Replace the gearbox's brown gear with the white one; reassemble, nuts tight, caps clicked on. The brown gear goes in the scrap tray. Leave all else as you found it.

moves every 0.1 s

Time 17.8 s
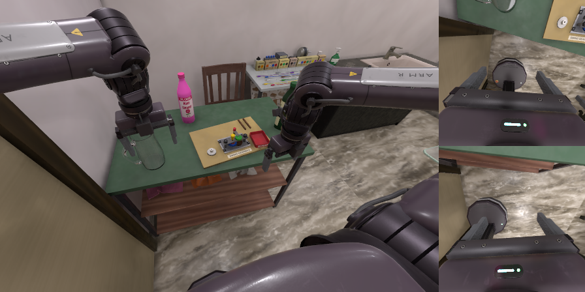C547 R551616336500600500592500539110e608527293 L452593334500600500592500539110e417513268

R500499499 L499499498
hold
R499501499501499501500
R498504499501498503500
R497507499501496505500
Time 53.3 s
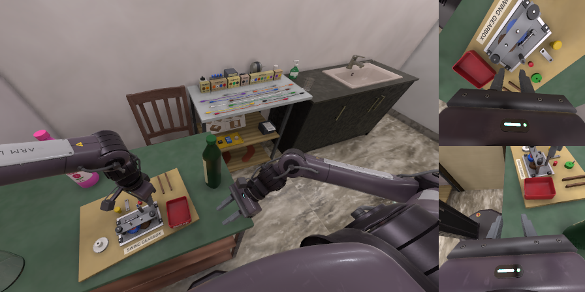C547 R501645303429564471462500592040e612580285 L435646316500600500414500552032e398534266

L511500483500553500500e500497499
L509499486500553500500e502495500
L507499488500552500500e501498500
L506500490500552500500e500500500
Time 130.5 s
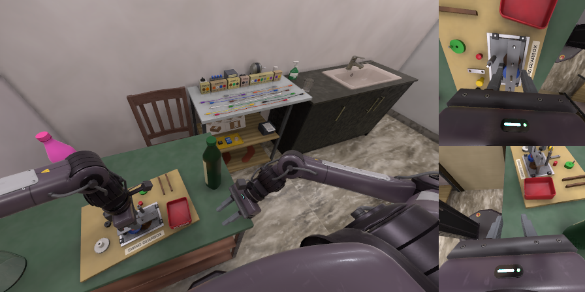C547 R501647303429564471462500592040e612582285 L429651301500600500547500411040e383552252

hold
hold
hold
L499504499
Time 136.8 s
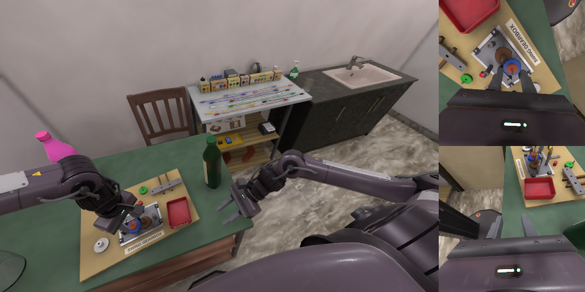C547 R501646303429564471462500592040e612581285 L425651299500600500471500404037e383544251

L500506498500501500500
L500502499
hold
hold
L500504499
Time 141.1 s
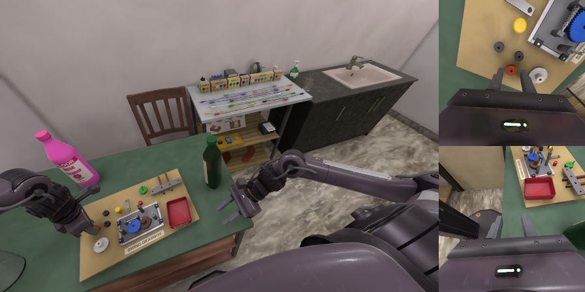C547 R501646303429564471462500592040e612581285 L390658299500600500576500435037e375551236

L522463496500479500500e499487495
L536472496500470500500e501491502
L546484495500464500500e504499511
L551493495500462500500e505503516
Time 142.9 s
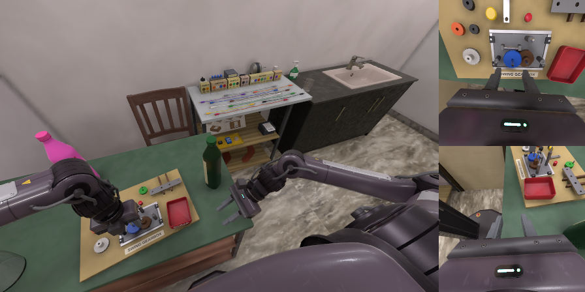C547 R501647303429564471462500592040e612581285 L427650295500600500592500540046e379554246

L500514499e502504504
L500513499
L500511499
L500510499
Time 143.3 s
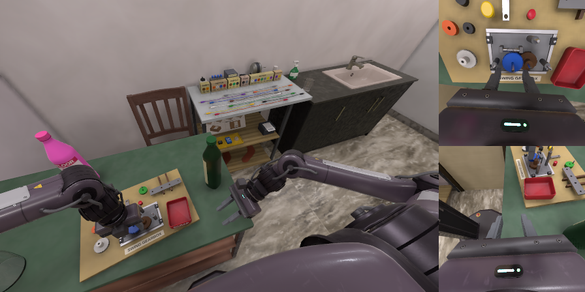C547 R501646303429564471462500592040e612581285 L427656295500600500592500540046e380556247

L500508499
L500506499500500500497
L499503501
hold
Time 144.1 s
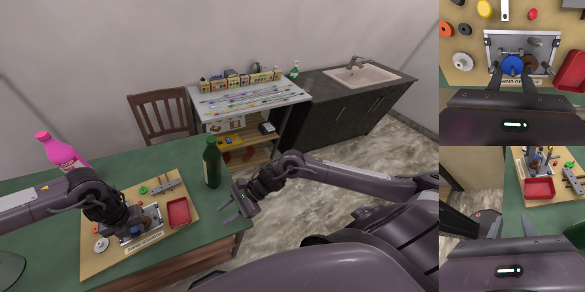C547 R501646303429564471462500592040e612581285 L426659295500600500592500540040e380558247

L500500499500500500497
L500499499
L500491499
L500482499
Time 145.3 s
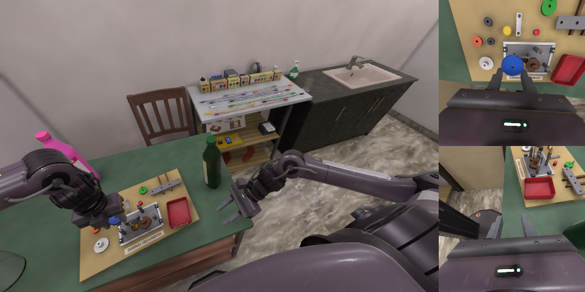C547 R501646303429564471462500592040e612581285 L414644298500600500592500540040e376551240

L446519508e496503491
L447529509
L451531509
L457530507
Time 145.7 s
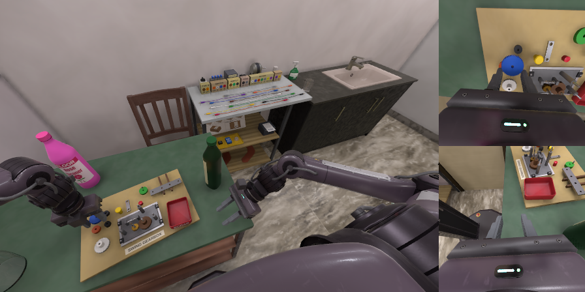C547 R501647303429564471462500592040e612581285 L391655302500600500592500540040e375554237

L470524505
L482518503
L492511501
L498506500
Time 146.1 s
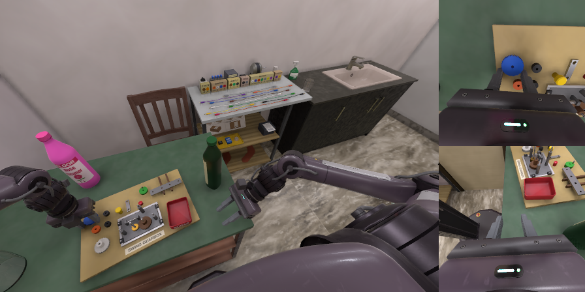C547 R501647303429564471462500592040e612581285 L381664304500600500592500540040e377558239

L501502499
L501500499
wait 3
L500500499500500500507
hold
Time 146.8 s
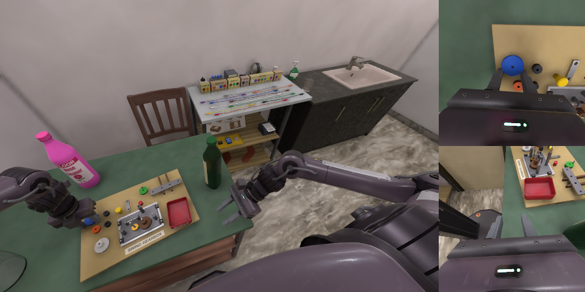C547 R501647303429564471462500592040e612581285 L381665304500600500592500540040e377558240

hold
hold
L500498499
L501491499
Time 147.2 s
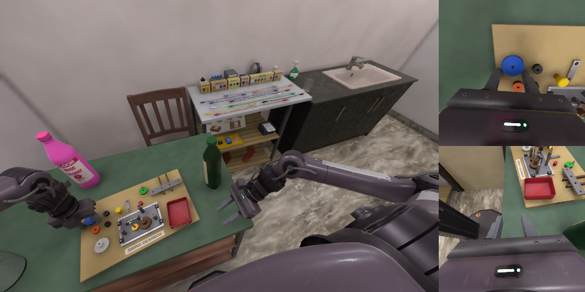C547 R501647303429564471462500592040e612581285 L381665304500600500592500540047e377558239

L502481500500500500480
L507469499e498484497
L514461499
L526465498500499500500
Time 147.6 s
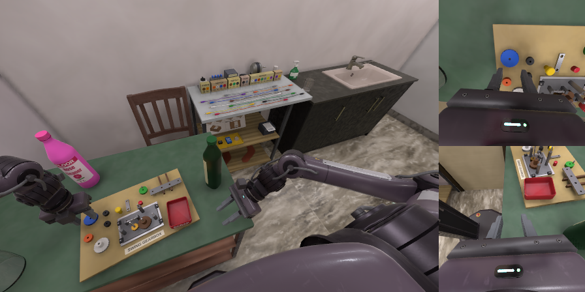C547 R501646303429564471462500592040e612581285 L384652304500600500592500540032e375552237

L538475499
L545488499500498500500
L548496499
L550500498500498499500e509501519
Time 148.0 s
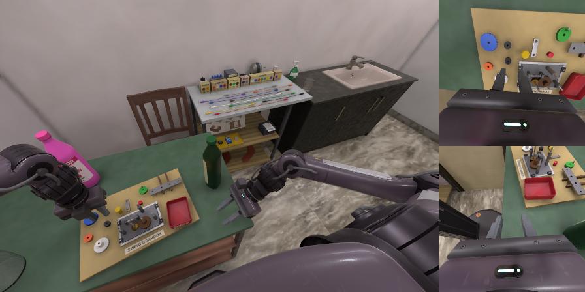C547 R501646303429564471462500592040e612581285 L403645304500600500591500542027e376551240

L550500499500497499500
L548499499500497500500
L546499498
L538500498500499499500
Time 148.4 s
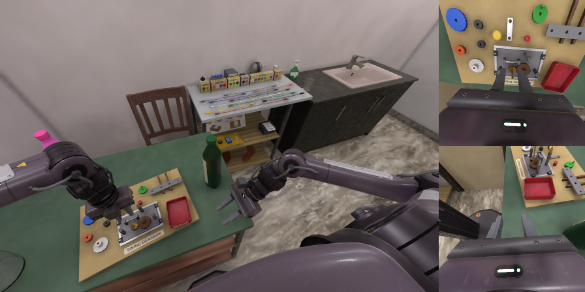C547 R501645303429564471462500592040e612580285 L424644303500600500589500546027e381551249

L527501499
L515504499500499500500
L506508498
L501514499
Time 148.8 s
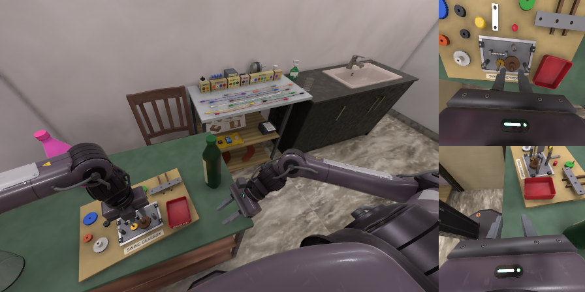C547 R501645303429564471462500592040e612580285 L432646303500600500588500547027e384553253

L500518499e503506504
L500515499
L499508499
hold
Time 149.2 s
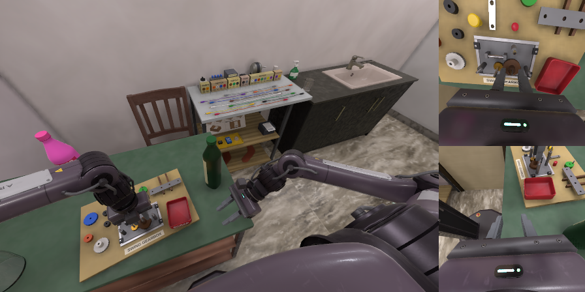C547 R501646303429564471462500592040e612581285 L432653303500600500588500547027e384556255

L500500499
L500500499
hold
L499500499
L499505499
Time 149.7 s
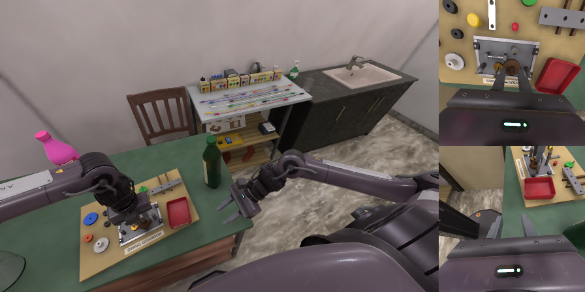C547 R501646303429564471462500592040e612581285 L432654303500600500588500547027e384556255

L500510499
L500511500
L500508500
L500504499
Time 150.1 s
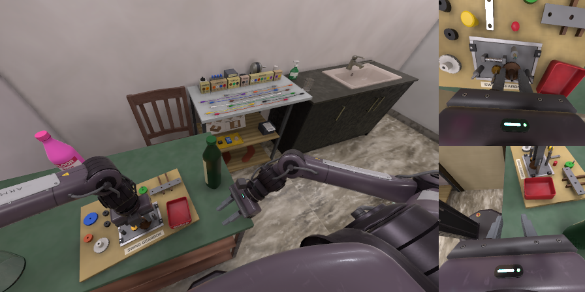C547 R501646303429564471462500592040e612581285 L432658303500600500588500547027e385558255

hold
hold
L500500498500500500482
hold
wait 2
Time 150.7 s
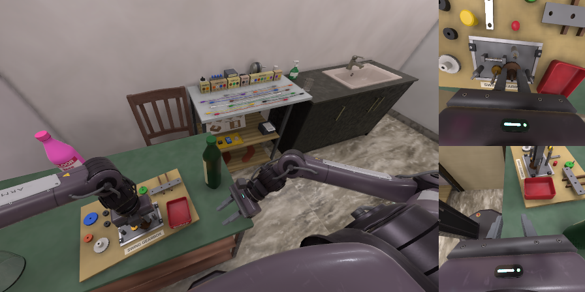C547 R501646303429564471462500592040e612581285 L432659303500600500588500547017e385559255

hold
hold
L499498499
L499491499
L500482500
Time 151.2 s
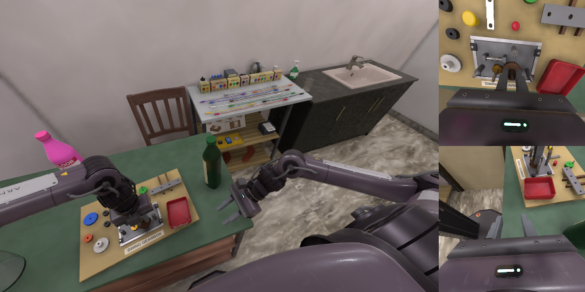C547 R501646303429564471462500592040e612581285 L432656303500600500588500547016e385558255

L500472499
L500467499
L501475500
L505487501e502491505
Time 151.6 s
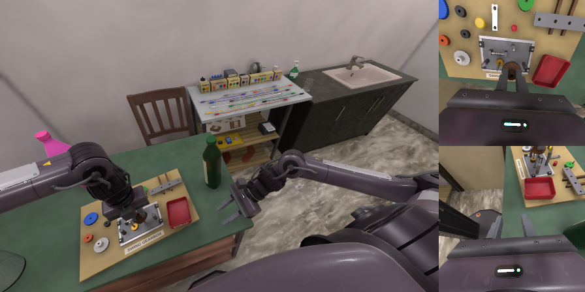C547 R501646303429564471462500592040e612581285 L432645304500600500588500547016e384553254

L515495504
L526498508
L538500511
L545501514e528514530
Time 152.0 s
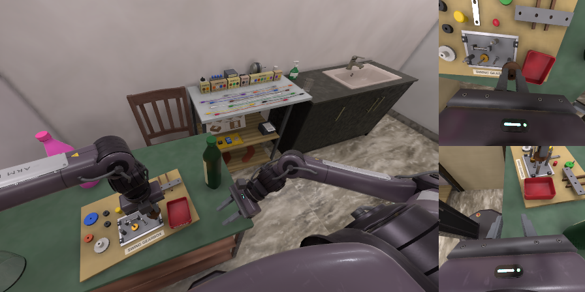C547 R501647303429564471462500592040e612581285 L446645308500600500588500547016e390553262

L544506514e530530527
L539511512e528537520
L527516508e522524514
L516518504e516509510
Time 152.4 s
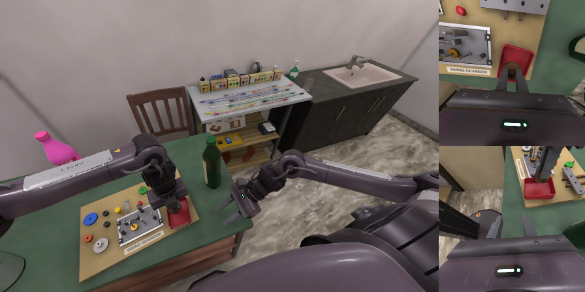C547 R501646303429564471462500592040e612581285 L460650312500600500588500547016e402565271

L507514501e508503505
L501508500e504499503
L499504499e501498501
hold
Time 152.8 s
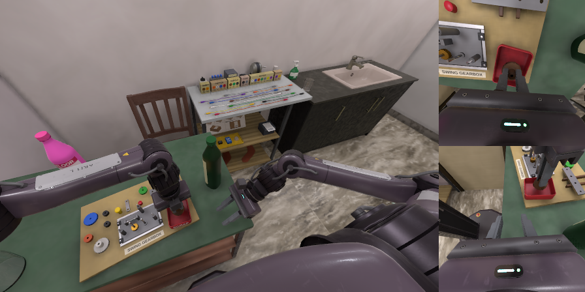C547 R501647303429564471462500592040e612581285 L462654313500600500588500547016e404565272

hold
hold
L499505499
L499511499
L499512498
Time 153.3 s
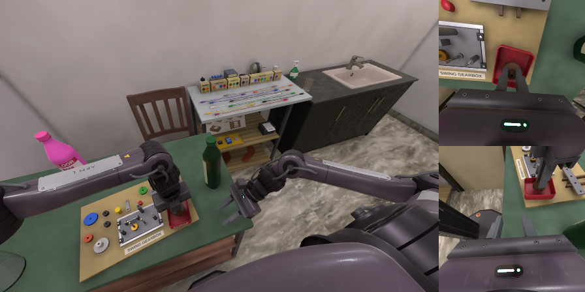C547 R501647303429564471462500592040e612581285 L461657313500600500588500547016e404567272

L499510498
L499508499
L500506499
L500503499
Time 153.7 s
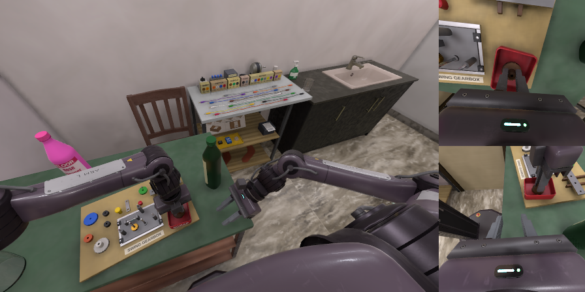C547 R501647303429564471462500592040e612581285 L461661313500600500588500547016e405569272

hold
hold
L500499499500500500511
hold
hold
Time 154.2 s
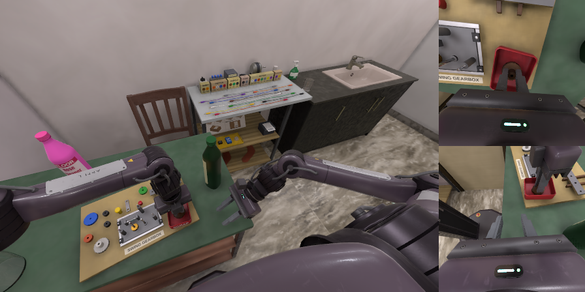C547 R501647303429564471462500592040e612581285 L462661313500600500588500547016e405569272

hold
L499500498
hold
L499498499
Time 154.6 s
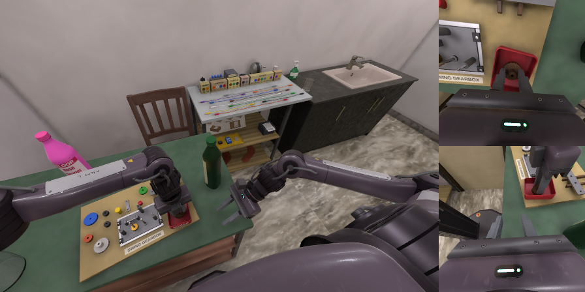C547 R501647303429564471462500592040e612581285 L461661313500600500588500547027e405569272

L500491499
L499482498
L494470496
L487462494e485491491
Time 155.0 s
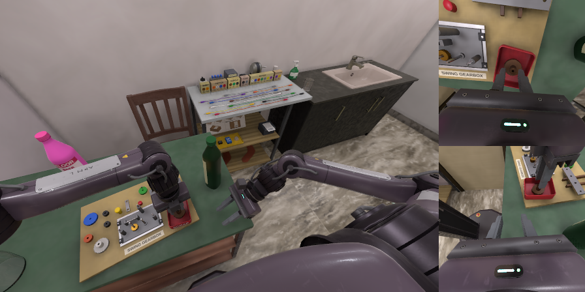C547 R501647303429564471462500592040e612581285 L460653312500600500588500547027e403565271

L475469488e477489484
L465481483e471475479
L458491480e471467476
L455496479e472467471
